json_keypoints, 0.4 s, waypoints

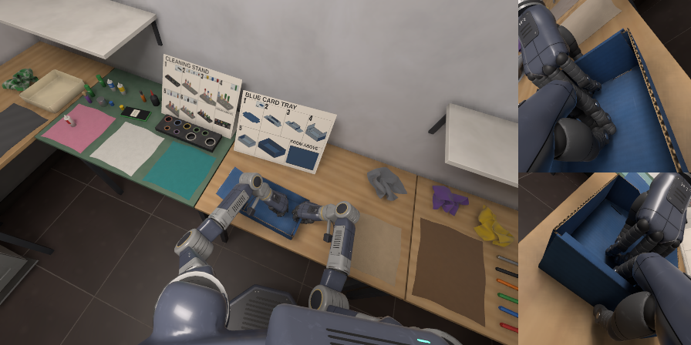R 478 -30 16, 1 5 -100, 21 98 5, 5, tips 17 43 121, 21 63 124, 4 63 124, -13 62 121, -28 62 109. L 488 78 17, 0 -6 -100, 6 100 -6, 0, tips 13 -52 120, 21 -54 125, 3 -54 124, -12 -55 122, -28 -57 109. Base. Camera 96 121 1004, 50 7 -86, 21 -98 5
{"right": {"points": [476.6, -35.5, 135.7, 475.0, -41.6, 15.2, 480.1, -17.7, 16.4], "thumb": [16.6, 43.5, 121.5], "index": [20.8, 63.2, 124.4], "middle": [4.3, 62.8, 124.4], "ring": [-12.6, 62.3, 121.3], "little": [-27.5, 61.8, 109.0]}, "left": {"points": [487.4, 85.3, 136.3, 488.6, 87.5, 15.9, 487.4, 67.6, 17.2], "thumb": [12.9, -52.5, 120.0], "index": [20.9, -54.2, 124.9], "middle": [3.4, -54.0, 124.3], "ring": [-12.4, -54.5, 121.9], "little": [-28.0, -56.9, 109.4]}, "base": [0.0, 0.0, 0.000]}

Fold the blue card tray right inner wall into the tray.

{"right": {"points": [477.9, -37.7, 126.5, 476.1, -43.3, 6.2, 480.3, -23.8, 6.9], "thumb": [16.5, 48.8, 119.4], "index": [20.3, 56.6, 122.8], "middle": [4.4, 59.3, 123.5], "ring": [-12.5, 60.6, 120.4], "little": [-27.2, 60.6, 109.1]}, "left": {"points": [476.0, 82.5, 176.2, 475.8, 83.6, 55.8, 477.6, 62.8, 57.4], "thumb": [14.8, -39.9, 124.2], "index": [20.9, -55.3, 125.1], "middle": [4.1, -54.1, 125.1], "ring": [-12.4, -54.0, 121.9], "little": [-27.9, -56.4, 109.4]}, "base": [0.1, 0.0, 0.000]}
